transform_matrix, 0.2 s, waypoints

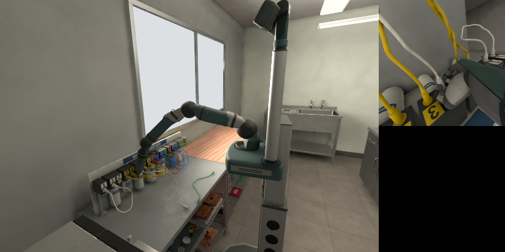R 741 97 172, 47 -52 -72, 1 81 -59, 1, tips 20 36 106, 19 59 108, 7 46 63. Base. Camera -6 1002 768, 37 -90 -25, -93 -37 -4
matrix: -0.885 0.006 0.465 0.741 -0.268 0.811 -0.520 0.097 -0.380 -0.585 -0.716 0.172; gripper: 0.001; thumb: 0.020 0.036 0.106; index: 0.019 0.059 0.108; middle: 0.007 0.046 0.063
base: 0.000 0.000 0.000

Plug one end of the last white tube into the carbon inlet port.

matrix: -0.881 0.013 0.473 0.753 -0.268 0.811 -0.520 0.096 -0.391 -0.584 -0.711 0.178; gripper: 0.000; thumb: 0.020 0.057 0.093; index: 0.022 0.039 0.094
base: 0.000 0.000 0.001
